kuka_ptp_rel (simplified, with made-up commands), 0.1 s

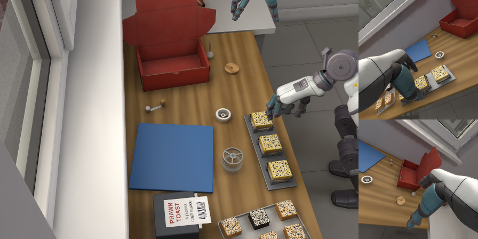R joints 152 19 -78 100 80 -100 79, 685 107 250, 0 0 -100, 100 0 0, 119, tips 21 -14 152, 30 130 154, 6 130 155. L joints 25 90 44 127 79 -92 51, 570 462 145, 3 0 -100, -96 -29 -3, 46, tips 22 -12 153, 22 -104 154, 9 -54 93. Torso joints 268. Base. Camera 767 1375 1182, 10 -63 -77, -99 -14 -1

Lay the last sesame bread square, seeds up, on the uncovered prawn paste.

L: GRIP(46.5)
